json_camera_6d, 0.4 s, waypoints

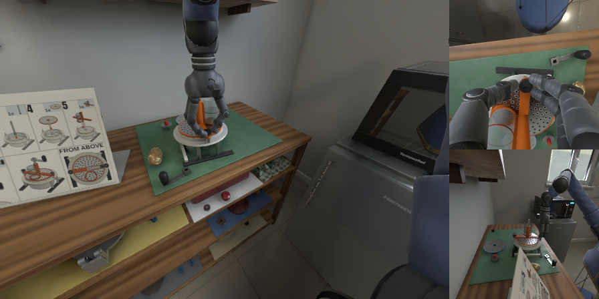R -54 -68 495, 0 80 61, -93 22 -30, 20, tips 0 -22 176, 15 18 176, -15 23 178. Base. Camera 387, 0 -80 -61
{"arm": {"position": [-0.054, -0.068, 0.495], "rotation": [0.372, 0.563, -0.738, -0.928, 0.221, -0.299], "gripper": 0.020, "thumb": [0.000, -0.022, 0.176], "index": [0.015, 0.018, 0.176], "middle": [-0.015, 0.023, 0.178]}, "base": [0.000, 0.000, 0.000]}

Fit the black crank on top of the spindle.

{"arm": {"position": [-0.054, -0.077, 0.488], "rotation": [0.371, 0.563, -0.738, -0.929, 0.221, -0.298], "gripper": 0.030, "thumb": [0.000, -0.027, 0.177], "index": [0.015, 0.027, 0.178], "middle": [-0.015, 0.025, 0.178]}, "base": [0.000, 0.000, 0.000]}
